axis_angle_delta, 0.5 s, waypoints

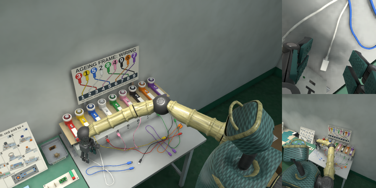R 843 250 50, 0 0 -100, -26 97 0, 66. Camera -10 711 1464, 49 -54 -68, -73 -68 2

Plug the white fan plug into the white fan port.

position: 1.6 0.6 -2.6; rotation: -0.03 -0.08 -1.00 6.6; gripper: 2.6
